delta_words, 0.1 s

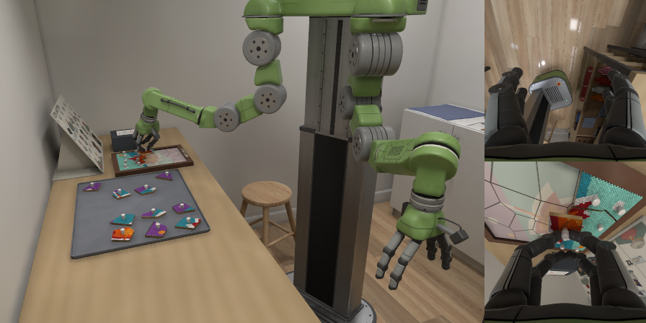R -425 513 1510, -33 87 37, -76 -1 -65, 8, tips 18 -11 147, 18 12 147, -18 7 144, -18 -7 144. L 355 504 654, 0 100 0, -91 0 -41, 126, tips 18 74 147, 18 -74 147, -18 -74 147, -18 74 147. Base. Camera 601, 0 37 93, 100 1 0

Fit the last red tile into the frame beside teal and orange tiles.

R right 2 down 5 away 54 cw 10 close 8t500506498i500492497m500498499r500501499 B500500500
